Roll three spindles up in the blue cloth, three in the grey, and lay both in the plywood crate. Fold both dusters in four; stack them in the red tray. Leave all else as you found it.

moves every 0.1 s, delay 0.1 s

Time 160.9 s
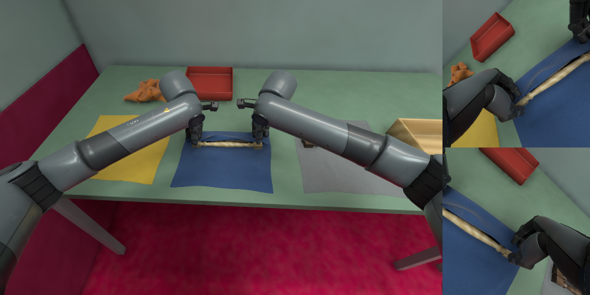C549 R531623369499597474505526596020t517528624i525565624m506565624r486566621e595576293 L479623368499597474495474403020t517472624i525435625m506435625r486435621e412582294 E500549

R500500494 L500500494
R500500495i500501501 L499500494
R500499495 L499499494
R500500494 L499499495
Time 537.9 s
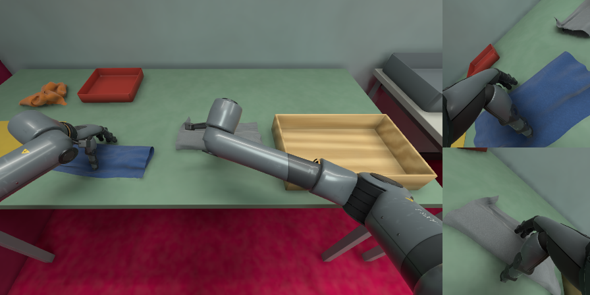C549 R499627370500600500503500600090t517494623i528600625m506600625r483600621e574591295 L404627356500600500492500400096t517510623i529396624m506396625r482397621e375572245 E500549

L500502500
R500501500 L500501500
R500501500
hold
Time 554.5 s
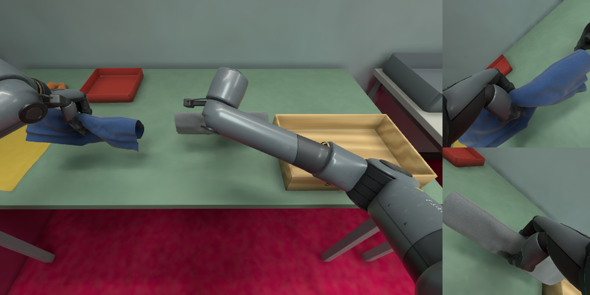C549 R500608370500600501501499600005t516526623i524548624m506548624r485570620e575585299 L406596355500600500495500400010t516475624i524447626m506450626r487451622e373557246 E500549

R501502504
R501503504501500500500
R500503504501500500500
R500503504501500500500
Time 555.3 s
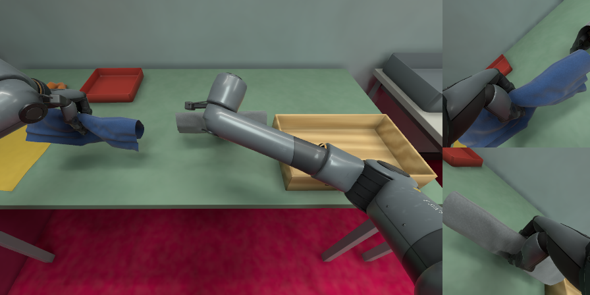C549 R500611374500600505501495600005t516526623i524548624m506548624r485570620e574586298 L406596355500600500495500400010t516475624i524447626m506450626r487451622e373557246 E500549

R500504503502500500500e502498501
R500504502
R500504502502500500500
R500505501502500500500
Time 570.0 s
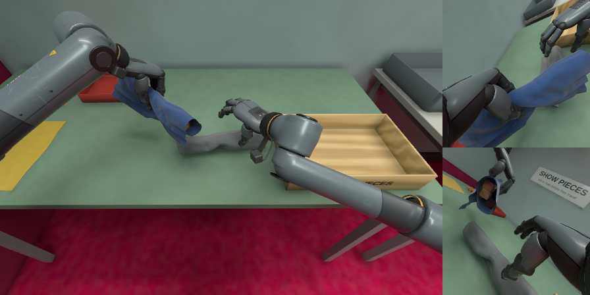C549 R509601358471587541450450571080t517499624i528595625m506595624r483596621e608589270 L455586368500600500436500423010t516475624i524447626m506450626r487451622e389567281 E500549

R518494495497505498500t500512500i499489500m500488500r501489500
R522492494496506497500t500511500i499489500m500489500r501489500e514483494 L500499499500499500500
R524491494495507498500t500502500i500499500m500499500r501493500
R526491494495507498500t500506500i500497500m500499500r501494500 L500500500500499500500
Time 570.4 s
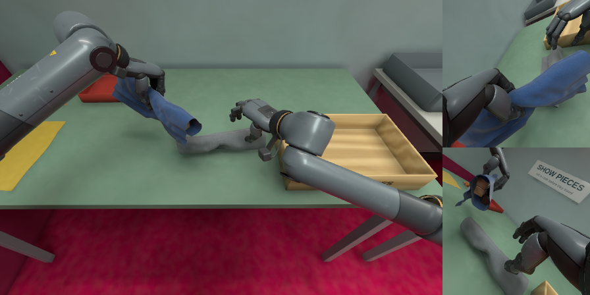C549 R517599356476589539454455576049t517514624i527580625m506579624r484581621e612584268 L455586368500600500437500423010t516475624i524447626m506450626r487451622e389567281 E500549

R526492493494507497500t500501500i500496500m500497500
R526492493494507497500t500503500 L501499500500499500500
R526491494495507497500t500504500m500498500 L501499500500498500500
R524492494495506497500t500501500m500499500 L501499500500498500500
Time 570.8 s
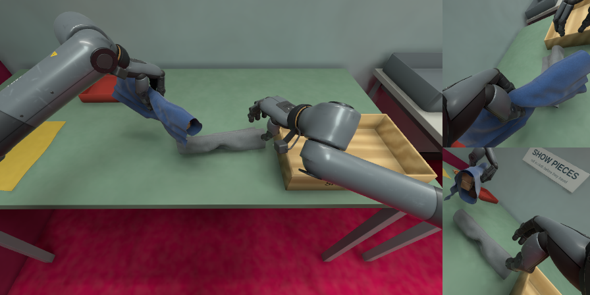C549 R528596353483593533461463584042t517517624i526576625m506576624r485575621e618576263 L455586368500600500438500422010t516475624i524447626m506450626r487451622e389567281 E500549

R523493494495506498500 L502499500500497500500
R522494494496506498500 L505499501501494500500
R521494495496505498500 L507499502501492500500
R519495496496505498500e507478492 L508500502500491500500
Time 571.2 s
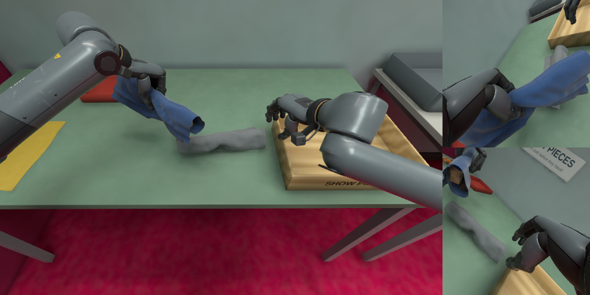C549 R539593350489595528468470590040t517519624i526575625m506575624r485575621e623568259 L456586368500600500442500418010t516475624i524447626m506450626r487451622e389568281 E500549

R518496496496505499500e506479491 L509500503500491500500
R518496496496505499500e505484490 L509500503500490500500
R518495496496504499500 L509499502500490500500
R518495496496504499500 L509499502500490500500
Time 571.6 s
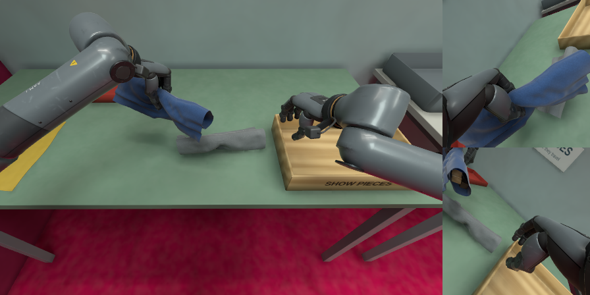C549 R547591348493597523475476594040t517518624i526575625m506575624r485575621e626560254 L460587369500600500455500411010t516475624i524447626m506450626r487451622e391568283 E500549

R518496496496505499500 L509499503500490500500
R518496495496505499500 L509500503500490501500
R518496496496504499500 L510500503500490500500
R519496496496504499500 L509499503500490500500
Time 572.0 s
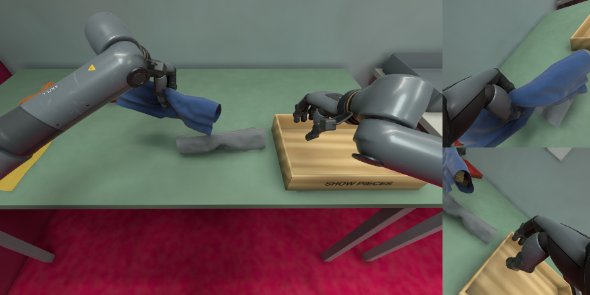C549 R555589346495598518481482596040t517518624i526575625m506575624r485575621e627552250 L464587371500600500469500405010t516475624i524447626m506450626r487451622e395569287 E500549

R519496496496505499500 L509499503500490500500
R518496496496505499500 L509499503500490500500
R516496496496504499500 L510500502500490500500
R514497496497503499500 L511500502500490500500
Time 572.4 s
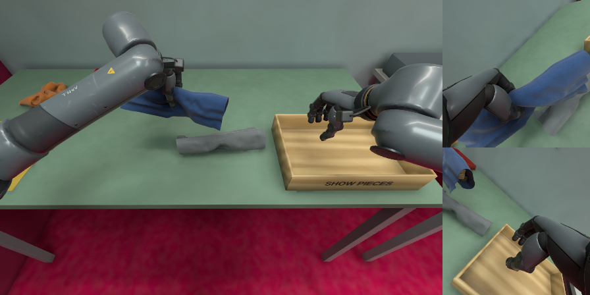C549 R563588344498599512487488598040t517518624i526575625m506575624r485575621e627543245 L468587372500600500484500401010t516475624i524447626m506450626r487451622e399570291 E500549

R512497497498503499500e498492495 L511500502500490500500
R510498498498503499500 L512500502500490501500
R508499498498502500500 L513500502500490501500
R506499497 L513500501500490500500
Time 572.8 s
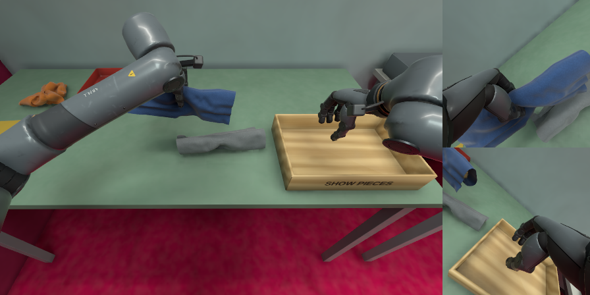C549 R568586343499600508492492599040t517518624i526575625m506575624r485575621e627539242 L473587373500600500499500400010t516475624i524447626m506450626r487451622e404570295 E500549

R506499497499501500500 L513500501500490500500
R505499498499501500500 L513500501500490500500
R505499498499501500500 L513500501500490500500
R506500498498502499500 L513500501500490500500
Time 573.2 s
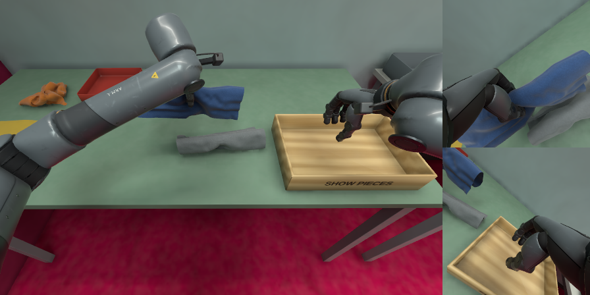C549 R571586342499600507493493600040t517518624i526575625m506575624r485575621e627542240 L478587374500600500515500401010t516475624i524447626m506450626r487451622e411570299 E500549

R506499498 L513500501500490500500
R505499498499501500500 L513500502500490500500
R505499498499501500500 L513500502500490500500
R506499498499501500500 L513500501500490500500
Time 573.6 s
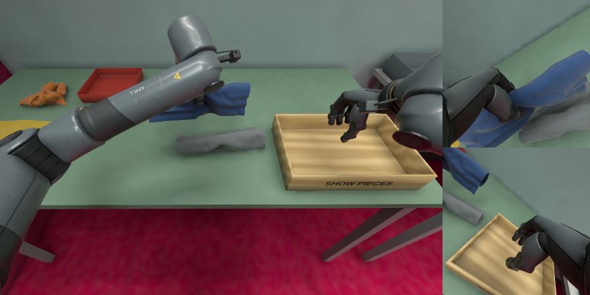C549 R573586341499600504495496600040t517518624i526575625m506575624r485575621e628543239 L484587375500600500530500405010t516475624i524447626m506450626r487451622e419570303 E500549

R506499498499501500500 L513500501500490500500
R505499498499501500500 L513499501500490500500
R505499498498502500500 L513500501500490501500
R505499498 L513500502500490501500
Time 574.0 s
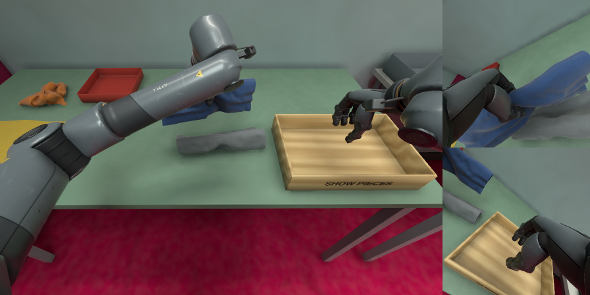C549 R576586340499600503497497600040t517518624i526575625m506575624r485575621e628546238 L490587375500600500544500410010t516475624i524447626m506450626r487451622e427569306 E500549

R505499498499501500500 L513500502500490500500e519494505
R505500498499501500500 L512500501500491500500
R504500498 L510500500500492500500
R503500499 L507500500500495500500
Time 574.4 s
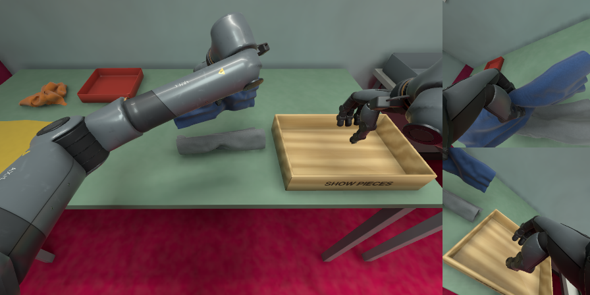C549 R578586339499600501499499600040t517518624i526575625m506575624r485575621e628547238 L495588376500600500557500418010t516475624i524447626m506450626r487451622e436567308 E500549

L504500501500497500500
R500499500499501500500
hold
R500499499500500499500
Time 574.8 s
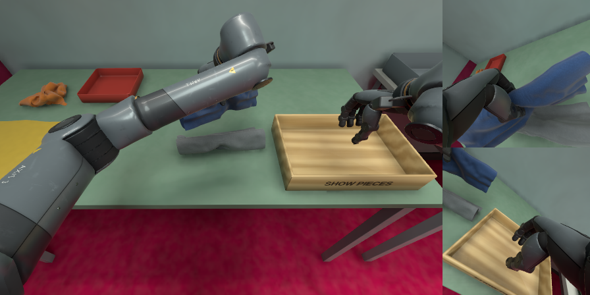C549 R579586339499600500500500600040t517518624i526575625m506575624r485575621e628548237 L497588376500600500562500421010t516475624i524447626m506450626r487451622e440567309 E500549

hold
L500499499
R500500500
hold
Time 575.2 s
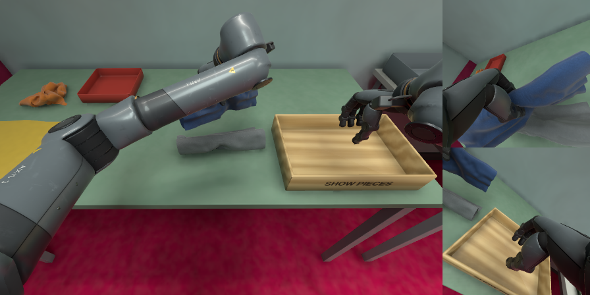C549 R579585339500600500500500600040t517518624i526575625m506575624r485575621e628547237 L497588376500600500562500421010t516475624i524447626m506450626r487451622e439567309 E500549

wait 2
B500500495
B500500485
B500500470
L502499499 B500500457
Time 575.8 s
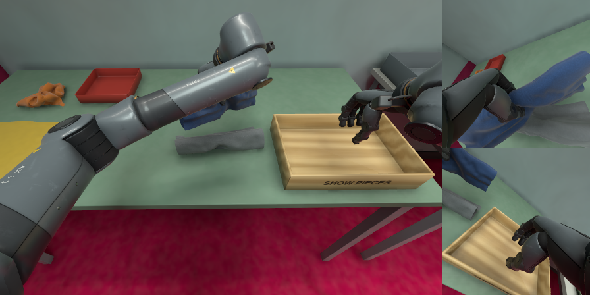C549 R579585339500600500500500600040t517518624i526575625m506575624r485575621e628547237 L497588376500600500562500421010t516475624i524447626m506450626r487451622e440567309 E500549

R502500498 B500500446
L502499499 B500500439
R501500499 L501499500 B500500432
L501499500 B500500427
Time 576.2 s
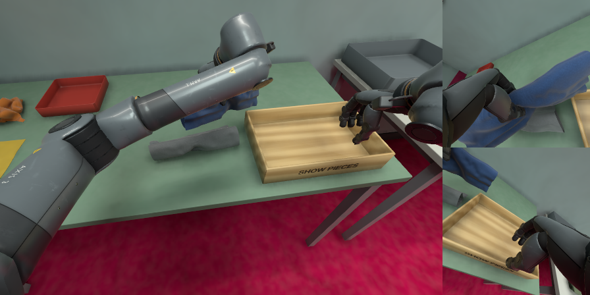C549 R579586339500600500500500600040t517518624i526575625m506575624r485575621e628548237 L498588376500600500562500421010t516475624i524447626m506450626r487451622e440567309 E500549

B500500424
B500500424
B500500425
R500499499 B500500429
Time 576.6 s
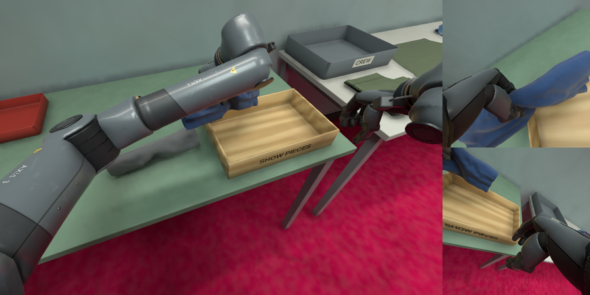C549 R579586339500600500500500600040t517518624i526575625m506575624r485575621e628548237 L498588376500600500562500421010t516475624i524447626m506450626r487451622e440567309 E500549

B500500436
B500500445
R498500500 B500500456
L498499500 B500500467
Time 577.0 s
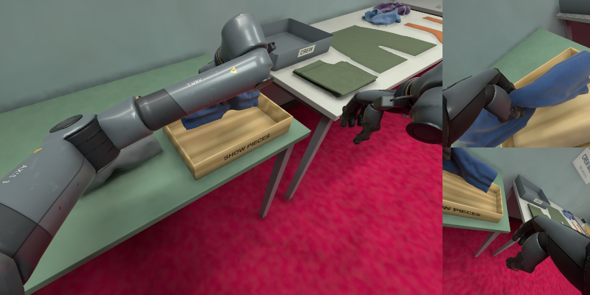C549 R580585339500600500500500600040t517518624i526575625m506575624r485575621e628548237 L498588376499600500562500421010t516475624i524447626m506450626r487451622e440567309 E500549

R498499501500500500500 B500500480
L497499500 B500500492
hold
hold
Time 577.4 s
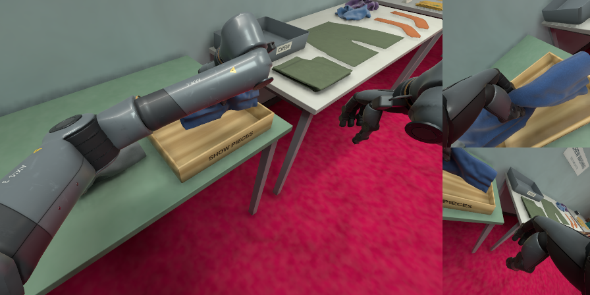C549 R579585339500600500500500600040t517518624i526575625m506575624r485575621e628548238 L498588376499600500562500421010t516475624i524447626m506450626r487451622e439567309 E500549

R499500500
hold
hold
hold
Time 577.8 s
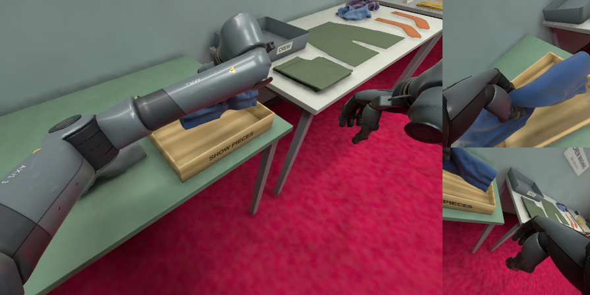C549 R579586339500600500500500600040t517518624i526575625m506575624r485575621e628547238 L497588376500600500562500421010t516475624i524447626m506450626r487451622e440567309 E500549

hold
hold
hold
hold
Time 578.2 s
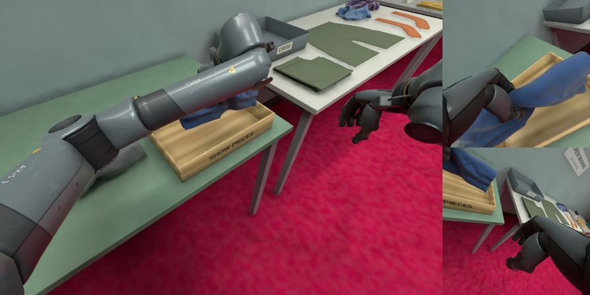C549 R579586339500600500500500600040t517518624i526575625m506575624r485575621e628547238 L498588376500600500562500421010t516475624i524447626m506450626r487451622e440567309 E500549

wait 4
L500501499
L500503499
L500505499
L500505499
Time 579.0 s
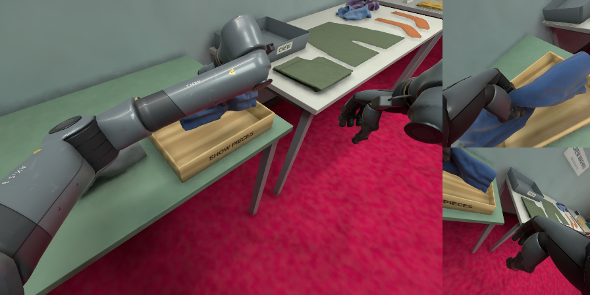C549 R579586339500600500500500600040t517518624i526575625m506575624r485575621e628547238 L498589376500600500562500421010t516475624i524447626m506450626r487451622e439567309 E500549

L500505499499500499500
L500505499
L500505499
L500505499
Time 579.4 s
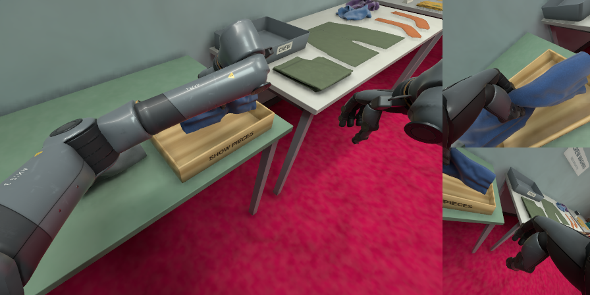C549 R579586339500600500500500600040t517518624i526575625m506575624r485575621e628547238 L498591376500600499562499421010t516475624i524447626m506450626r487451622e439569308 E500549

L500505499
L500505499
L500505499499500499500
L500505499
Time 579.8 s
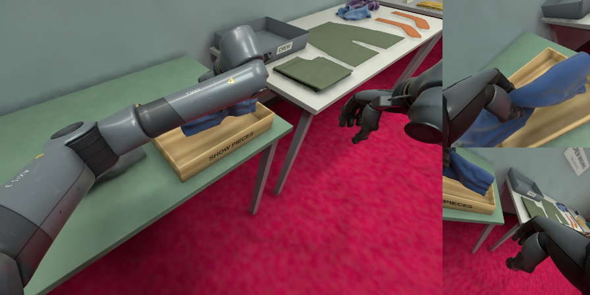C549 R579586339500600500500500600040t517518624i526575625m506575624r485575621e628547238 L498594376501600499562499421010t516475624i524447626m506450626r487451622e439570308 E500549

L499505499
L499505499
L500505500
L500505499
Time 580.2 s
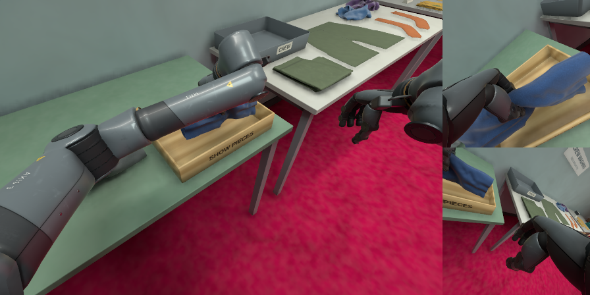C549 R579586339500600500500500600040t517518624i526575625m506575624r485575621e628547238 L497596375501600498562498421010t516475624i524447626m506450626r487451622e438571307 E500549

L500505499
L500505499499500499500
L500505499
L500505499
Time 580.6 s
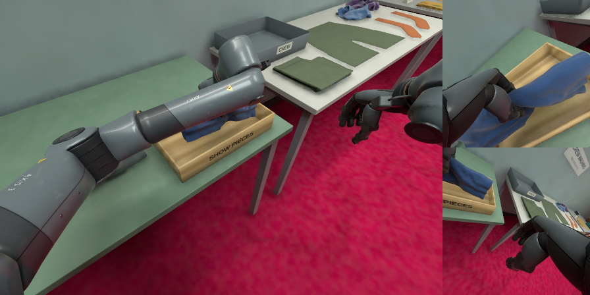C549 R579586339500600500500500600040t517518624i526575625m506575624r485575621e628547238 L498599375502600497562497421010t516475624i524447626m506450626r487451622e438573307 E500549

L500505499
L500505499
L500505499
L500505499
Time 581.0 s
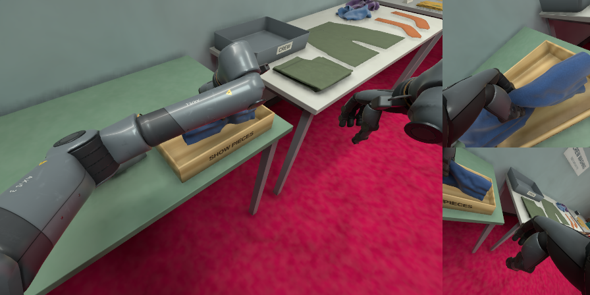C549 R579586339500600500500500600040t517518624i526575625m506575624r485575621e628547238 L498601375502600497561497421010t516475624i524447626m506450626r487451622e438574306 E500549

L500505499499500499500
L500505499
L499505499
L499505499
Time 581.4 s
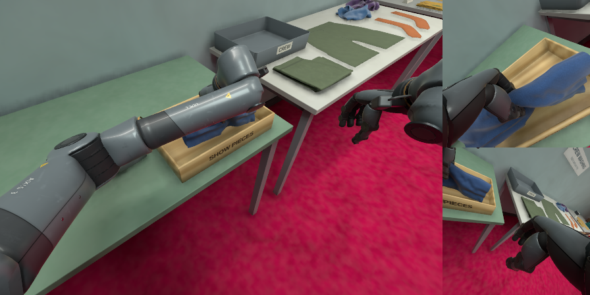C549 R579586339500600500500500600040t517518624i526575625m506575624r485575621e628547238 L498604374503600496561495421010t516475624i524447626m506450626r487451622e438575306 E500549

L500505500499500499500
L500505500
L500505500499500499500
L500505499
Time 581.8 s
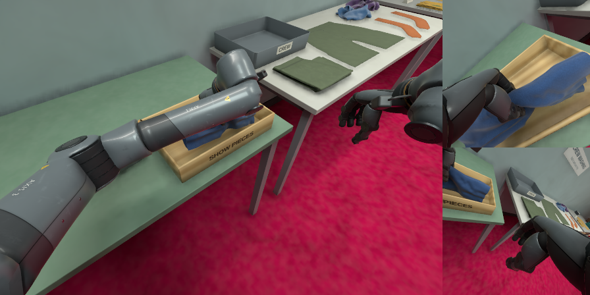C549 R579586339500600500500500600040t517518624i526575625m506575624r485575621e628547238 L498606374504600495561494421010t516475624i524447626m506450626r487451622e438576305 E500549

L500505499499500499500
L500505499499500499500
L499505500498500499500
L499505500498500499500
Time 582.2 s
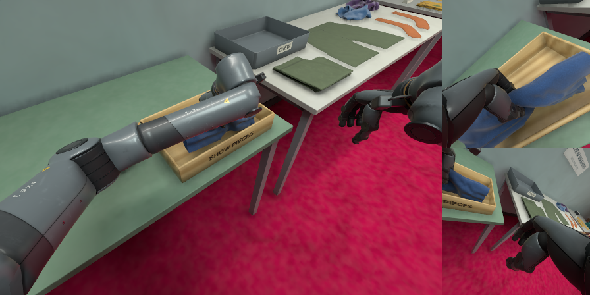C549 R579586339500600500500500600040t517518624i526575625m506575624r485575621e628547238 L498609374505600494561492421010t516475624i524447626m506450626r487451622e438578305 E500549

L500505500499500498500e498500500
L500505500499500498500e498500500
L500504500498500499500
L500505500498500499500
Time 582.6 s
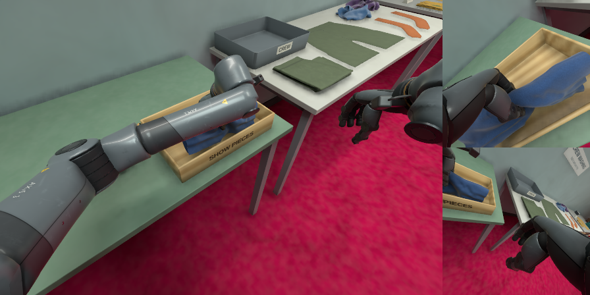C549 R579586339500600500500500600040t517518624i526575625m506575624r485575621e628547238 L497612374507599491561488422010t516475624i524447626m506450626r487451622e437578305 E500549

L500505500498500498500
L499505500498500498500
L499504500498500498500
L499505500
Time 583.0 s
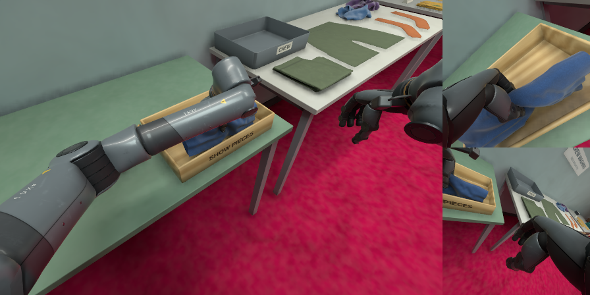C549 R579586339500600500500500600040t517518624i526575625m506575624r485575621e628547238 L498614374510599488561484422010t516475624i524447626m506450626r487451622e437579304 E500549

L499505501498500498500
L499505502497500498500
L498505502497500498500
L497504503497500497500
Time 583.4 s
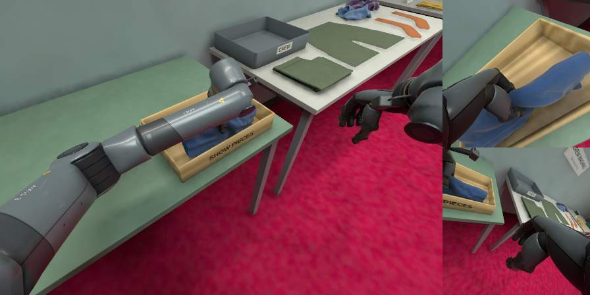C549 R579586339500600500500500600040t517518624i526575625m506575624r485575621e628547238 L497616375512598484560480423010t516475624i524447626m506450626r487451622e437580304 E500549

L497504503497500497500
L497504503497500497500
L497504503497500497500
L498503503497500498500
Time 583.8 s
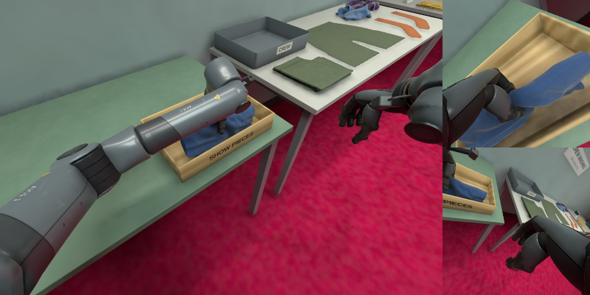C549 R579586339500600500500500600040t517518624i526575625m506575624r485575621e628547238 L496618376517596479559474424010t516475624i524447626m506450626r487451622e437580304 E500549

L498503503497500498500
L497502503497500497500
L497502503496500497500
L497502504497500498500
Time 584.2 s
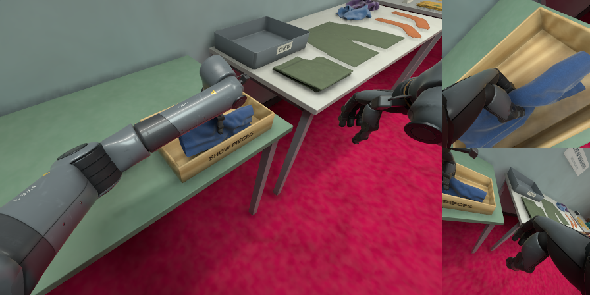C549 R579586339500600500500500600040t517518624i526575625m506575624r485575621e628547238 L495620377520595475558467425010t516475624i524447626m506450626r487451622e437580304 E500549

L498501504497500498500
L497502503497500497500
L497502503497500497500
L497502503497500498500
